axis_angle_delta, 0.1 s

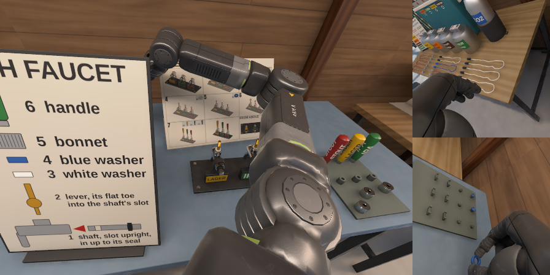R 514 -418 148, 12 -13 -98, 97 21 9, 3, tips 15 34 125, 16 59 126, 7 45 62, -11 43 56, -22 41 51. L 341 269 270, 0 0 -100, -100 0 0, 96, tips 15 12 123, 21 -106 124, 4 -106 125, -13 -107 122, -28 -104 102. Base. Head -59 39. Camera 84 -74 468, 34 -67 -67, -85 -51 8

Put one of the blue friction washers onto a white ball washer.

right position: -6.0 0.3 0.8; rotation: 0.07 0.04 1.00 6.5; gripper: 0.0; thumb: 0.1 1.2 -0.4; index: 0.3 -1.3 -0.4; middle: 0.0 0.0 0.0; ring: 0.0 0.0 0.0; little: 0.1 0.0 0.1
left position: 0.0 0.0 0.0
base: 0.0 0.0 0.0
